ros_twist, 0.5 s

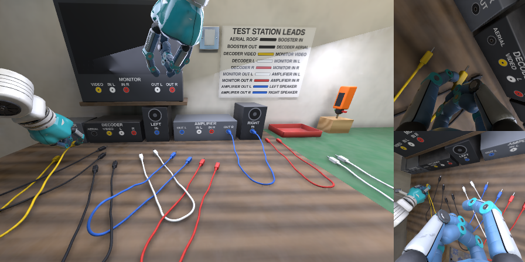R 477 71 1084, 47 45 -76, -55 -52 -66, 0, tips 0 16 98, 15 0 123, 0 -16 73, -15 0 123. L 552 402 878, 61 21 -77, 72 25 64, 0, tips 0 -16 97, 10 0 122, 0 16 73, -10 0 122. Base. Head 0 20. Camera 170 0 1061, 94 0 -34, 0 -100 0

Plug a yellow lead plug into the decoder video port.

right_twist: {linear: {x: 0.000, y: 0.000, z: 0.000}, angular: {x: 0.00, y: 0.00, z: 0.00}}
right_gripper: {position: 0.000}
right_thumb: {thumb_x: 0.000, thumb_y: 0.000, thumb_z: 0.000}
right_index: {index_x: 0.000, index_y: 0.000, index_z: 0.000}
right_middle: {middle_x: 0.000, middle_y: 0.000, middle_z: 0.000}
right_ring: {ring_x: 0.000, ring_y: 0.000, ring_z: 0.000}
left_twist: {linear: {x: 0.125, y: -0.076, z: -0.006}, angular: {x: 0.00, y: 0.01, z: -0.52}}
left_gripper: {position: 0.000}
left_thumb: {thumb_x: 0.000, thumb_y: 0.000, thumb_z: 0.000}
left_index: {index_x: 0.000, index_y: 0.000, index_z: 0.000}
left_middle: {middle_x: 0.000, middle_y: 0.000, middle_z: 0.000}
left_ring: {ring_x: 0.000, ring_y: 0.000, ring_z: 0.000}
cmd_vel: {linear: {x: 0.000, y: 0.000}, angular: {z: 0.000}}
head: {pan: 0.00, tilt: 0.00}
